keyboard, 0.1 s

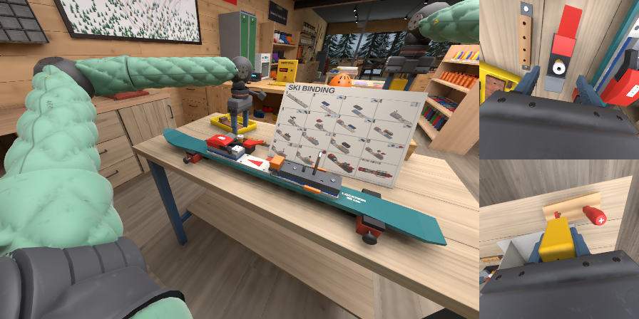R 569 130 632, 0 100 0, 87 0 -49, 42. L 2 258 636, 0 100 0, -54 0 -84, 72. Base. Camera 1222, 0 55 83, 100 0 0

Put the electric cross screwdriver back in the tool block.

R> f11 x10
